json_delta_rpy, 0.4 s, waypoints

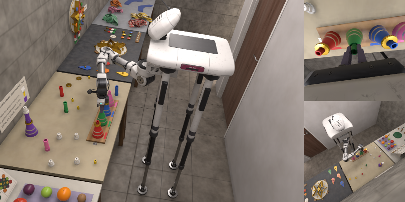R 497 184 143, 0 0 -100, 10 -99 0, 17. Base. Camera 179 1418 1301, 0 -77 -63, -99 -10 12

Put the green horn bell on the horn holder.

{"arm": {"position": {"x": -1.3, "y": -0.3, "z": -15.3}, "rotation": {"roll": 0.0, "pitch": 0.1, "yaw": 0.2}, "grip": 0.07}, "base": {"forward": 0.0, "left": -0.6, "turn_left": 0.0}}
